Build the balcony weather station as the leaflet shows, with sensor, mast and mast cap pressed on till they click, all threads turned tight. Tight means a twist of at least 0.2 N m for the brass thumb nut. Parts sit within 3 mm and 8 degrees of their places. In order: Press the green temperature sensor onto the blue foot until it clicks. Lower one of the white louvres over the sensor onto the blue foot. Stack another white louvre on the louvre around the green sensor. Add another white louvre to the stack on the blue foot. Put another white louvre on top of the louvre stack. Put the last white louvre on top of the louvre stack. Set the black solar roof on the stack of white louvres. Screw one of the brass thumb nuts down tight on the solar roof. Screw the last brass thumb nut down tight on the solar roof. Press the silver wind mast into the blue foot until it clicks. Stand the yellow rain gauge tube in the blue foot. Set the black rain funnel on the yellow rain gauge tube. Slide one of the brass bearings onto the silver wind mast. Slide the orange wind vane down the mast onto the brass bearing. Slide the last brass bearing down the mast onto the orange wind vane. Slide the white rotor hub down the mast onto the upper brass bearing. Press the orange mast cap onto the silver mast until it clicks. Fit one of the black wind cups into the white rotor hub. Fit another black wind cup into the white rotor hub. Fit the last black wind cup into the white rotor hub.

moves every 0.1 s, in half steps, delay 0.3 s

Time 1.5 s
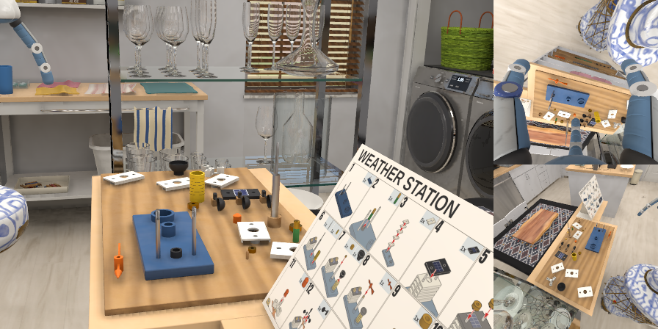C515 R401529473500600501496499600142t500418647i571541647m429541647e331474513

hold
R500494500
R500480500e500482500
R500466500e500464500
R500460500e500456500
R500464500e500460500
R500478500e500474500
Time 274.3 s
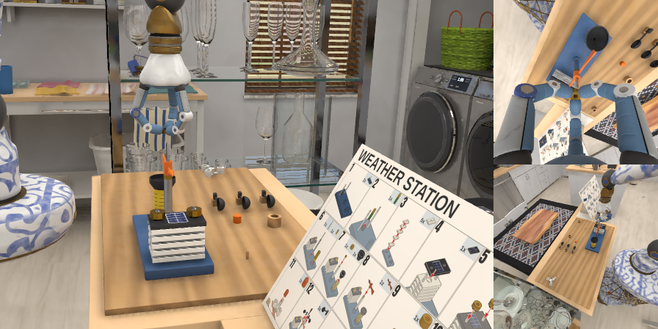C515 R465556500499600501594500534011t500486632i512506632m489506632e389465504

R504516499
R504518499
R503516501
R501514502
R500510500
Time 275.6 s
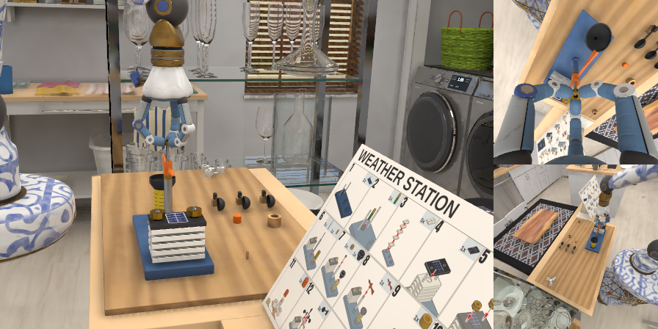C515 R466561500499600501594501534011t500486632i512506632m489506632e392466504

R500526500
R500514500
hold
hold
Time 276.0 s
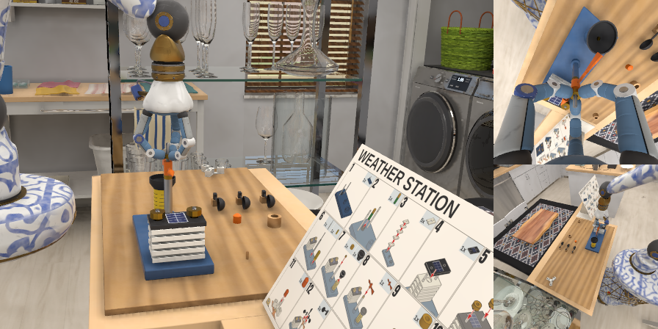C515 R466568500499600501594501534011t500486632i512506632m489506632e395466503

Rt500503498i495497497m504498497
Rt500501499i498499499m502499499
Rt500499500i501500500m499500500
Rt500499500i501501500m499501500
Rt500498500i502501500m498501500
Rt500498500i502501500m498501500
Rt500495500i504503500m495503500
hold
Rt500497501
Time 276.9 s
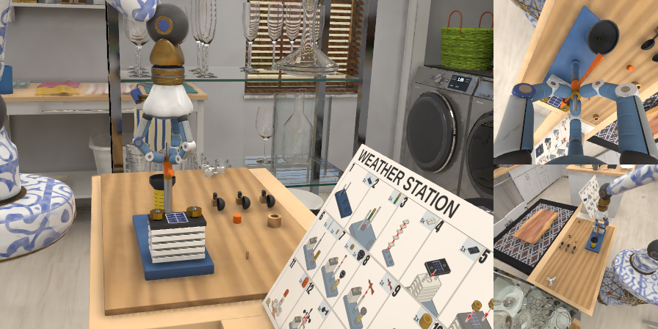C515 R466569500499600501594501534015t500484632i514507632m487507632e395466503

Ri502501501m498502501
Rm499501501
hold
hold
R500472500
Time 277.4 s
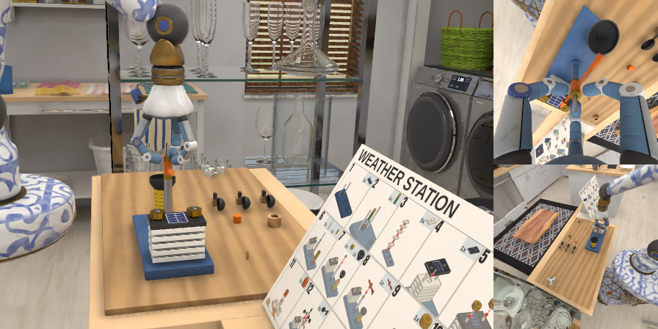C515 R466569500499600501594501534025t500479633i518510633m482510633e395466503

R498446501
R499436506500498500500
R501440516500492500500t500498500i502501500m498501500
R507462549500478500500
R509486584498462501500t500498500
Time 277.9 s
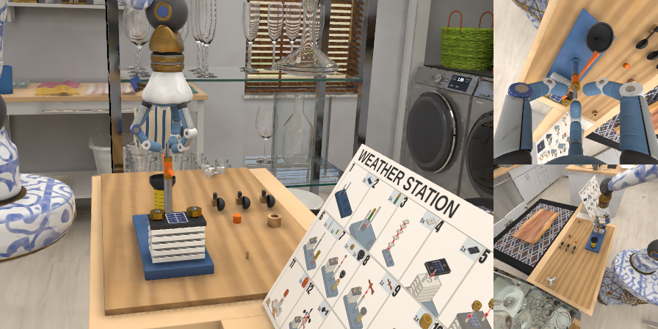C515 R466562500499600501594500534026t500479633i518510633m482510633e393466504

R512506613498448501500
R514520626501440502500
R514528629503438501500
R514534629502440499500
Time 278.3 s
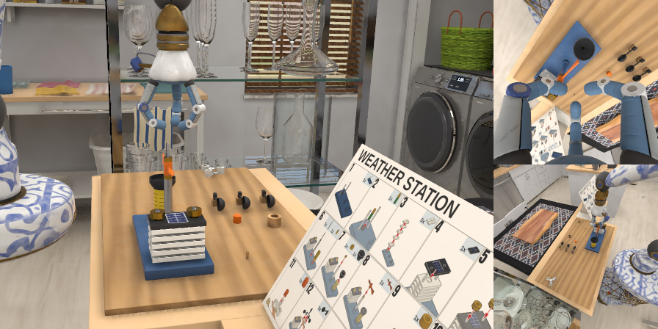C515 R468555513499600500585501553029t500477633i520511633m480511633e391465506

R515536631502440499500e561522518
R513540632502438499500e569530523
R515542628502440499500
R514544626502442499500
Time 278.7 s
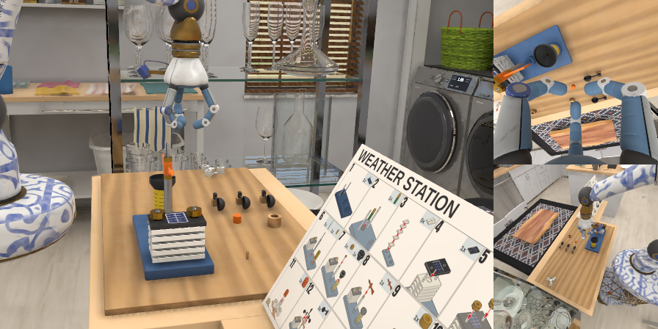C515 R470561541498600500553501585030t500477633i520511633m480511633e400468510

R512546627502442499500
R512548627502442499500
R514552626503442498500
R515554623503442498500
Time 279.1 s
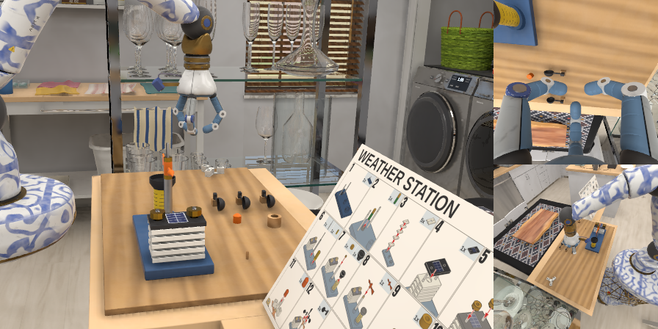C515 R473571569498600499511501599030t500477633i520511633m480511633e416476517

R514556622502442499500
R514560622502444499500
R513566617503448498500
R512568606503452498500
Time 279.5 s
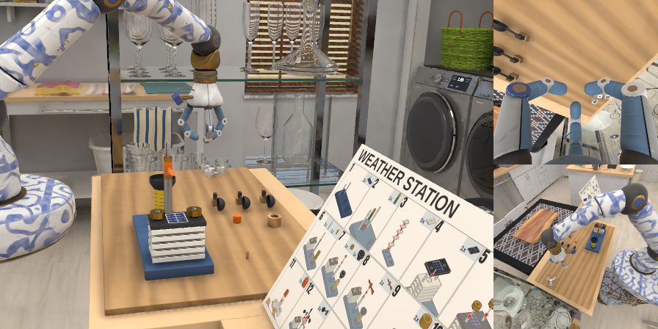C515 R475582596498600500467500595030t500477633i520511633m480511633e430490532

R509564576501464497500
R506556547501478497500
R505540521502490496500
R505524507503496498500
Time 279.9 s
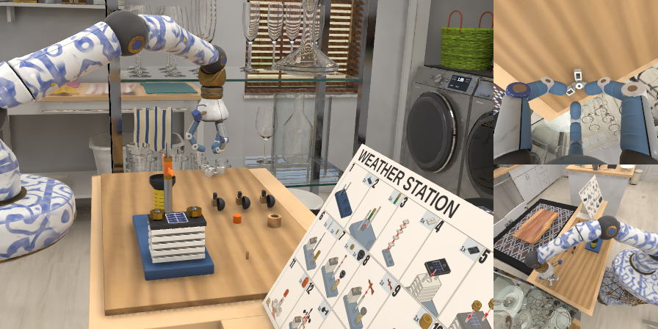C515 R478596620497600500435499576030t500477633i520511633m480511633e436512551

R503512501
R502506499
hold
hold
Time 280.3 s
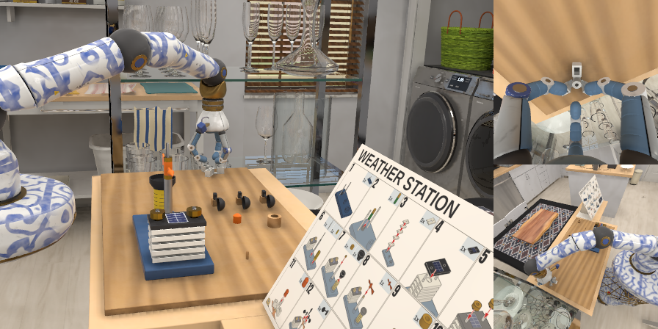C515 R478603624499600500429499571030t500477633i520511633m480511633e436521557

hold
R497518499t500502499i498499499m502499499
R496536498t500504498i495497497m505497497
R496534498498500501500t500502499i498499499m501499499
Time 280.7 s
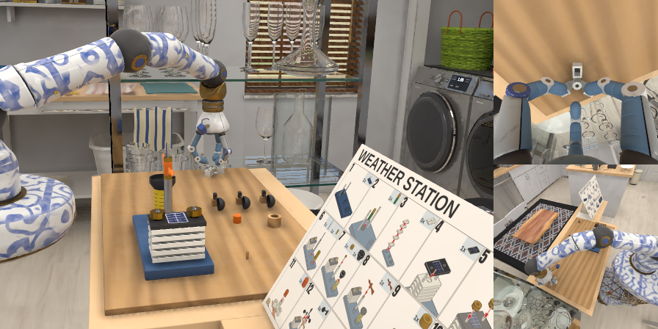C515 R478604624499600501429499571030t500477633i520511633m480511633e437521557

R499524498t500502500i497498499m503498499
R500512500t500499502i501501502m499501502
Rt500499501
Ri502501501
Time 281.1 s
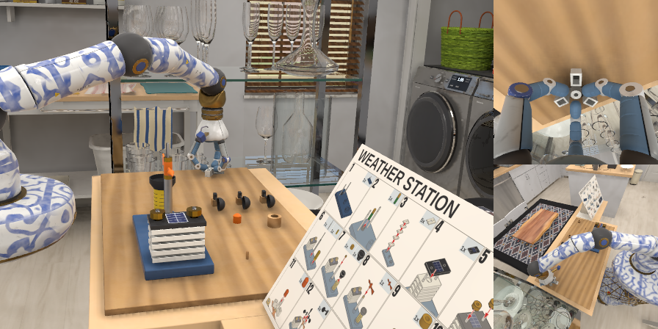C515 R478610623498600500430499571024t500480631i517509631m483510631e437523557

Rt500505500i496498500m504498500
R500500500
Rt500505500m504497500
Rt500504500i496498500m504497500
Rt500504500i496498500m504498500
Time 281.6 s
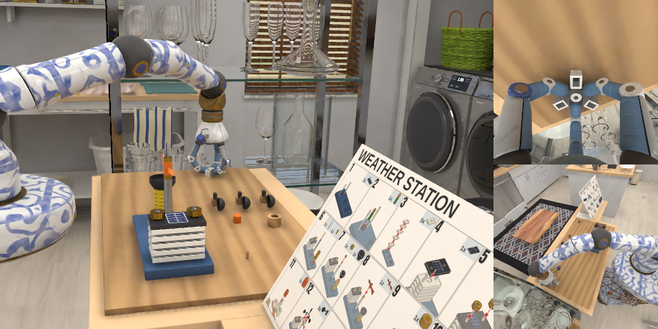C515 R478611623498600500430499571024t500480633i517510633m483510633e437525557

Rt500501500i498499500m505498500
Rt500500499i498499499m502499499
Rt500502497i496497496m504497496
Rt500504497i494496495m506497495
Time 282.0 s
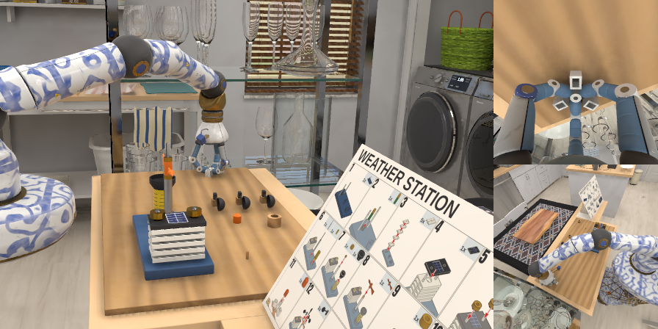C515 R478611623498600500430499571013t500486633i513508633m488507633e437525557

Ri495497497m504498497
Rt500503498
hold
hold
R499480496
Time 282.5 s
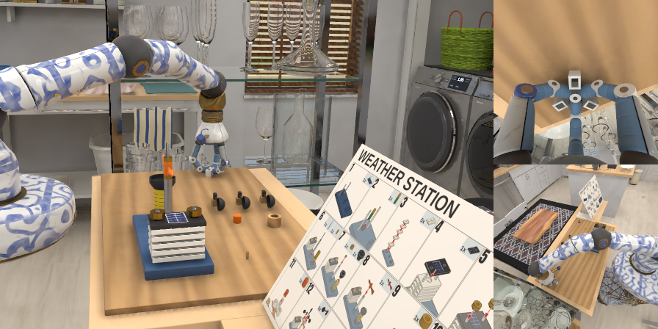C515 R478611623498600500430499571011t500486632i512507632m489506632e437525557

R498458487500502500500
R495436457500506500500
R492424425500510500500
R488420399501512502500
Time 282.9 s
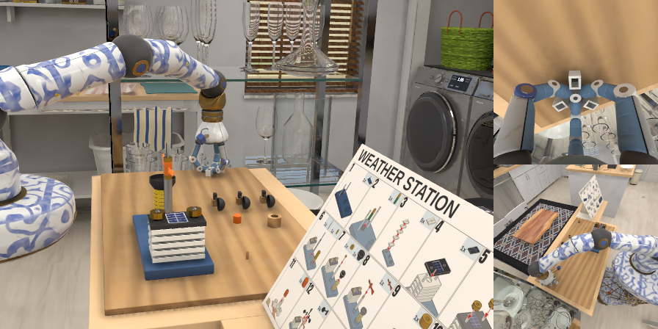C515 R478609623498600500430499571011t500486632i512507632m489506632e437523557

R488424387499514503500t500504498i495497496m505497497
R488426380498514501500i494496496m505496496e474408402
R485430377498514501500i494496495m506496496
R487436375498516504500
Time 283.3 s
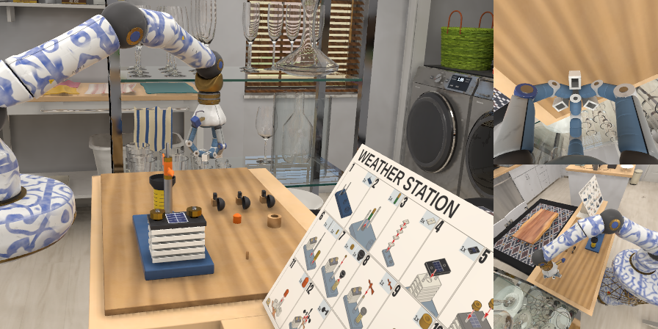C515 R476594609499600501434499575011t500486632i512507632m489506632e436505543

R486438374498516504500
R486440374497514502500i494497496
R486440374498516501500
R485442372499516503500
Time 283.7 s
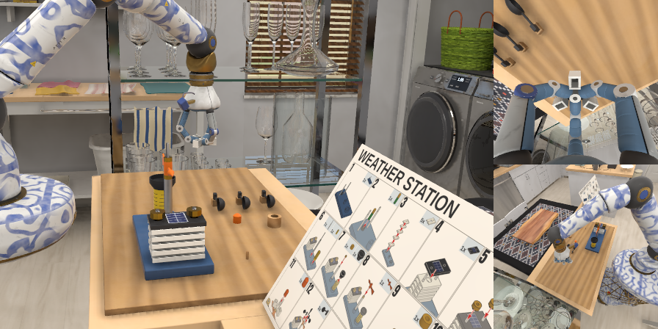C515 R474579584499600501443499582011t500486632i512506632m489506632e428485523

R486444371498516504500
R486448371497516502500
R485450372497516502500
R484452370499514503500
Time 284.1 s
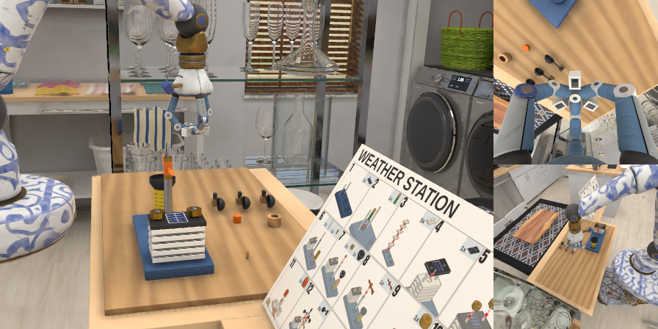C515 R471566557500600501452499588011t500486632i511507631m488506632e411473509

R486456371499514503500
R488464373498516501500
R488474380498516501500
R489494406498512501500
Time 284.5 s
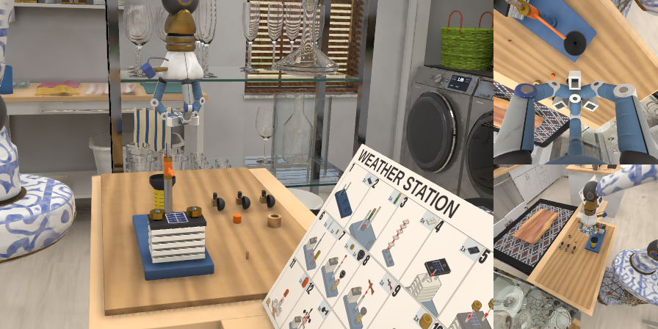C515 R468556529500600501463499593011t500486632i511507631m488506632e394466505

R493514437498508501500
R497520468
R499518488
R499512498498500501500i495496497
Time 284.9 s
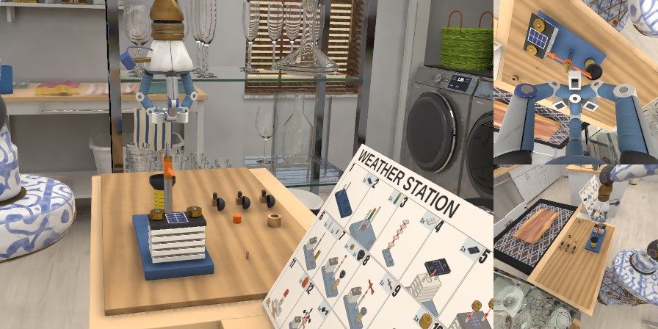C515 R466551505500600502473498596011t500486632i511507631m488506632e387465504

R500506500
hold
hold
hold
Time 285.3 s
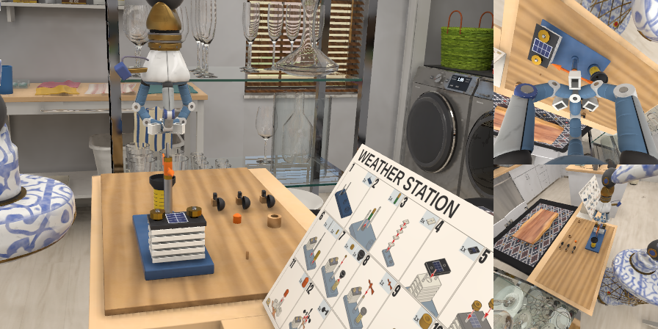C515 R465554500499600501474499597011t500486632i511507632m489506632e388465503

R503508501499498498500
R504516499498498497500
R504520499498498497500
R503518501
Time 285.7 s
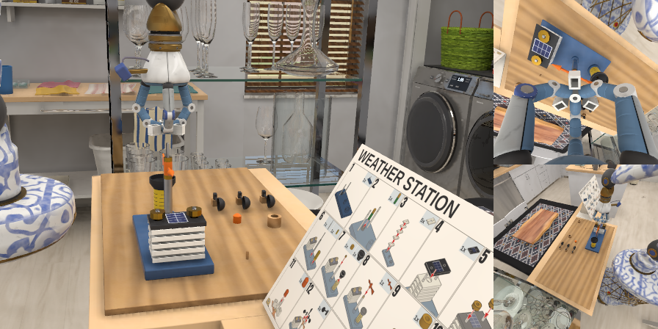C515 R465555500499600501474499597011t500486632i512506632m489506632e388465503

R503514501
R502510499
R500508500
R500506500
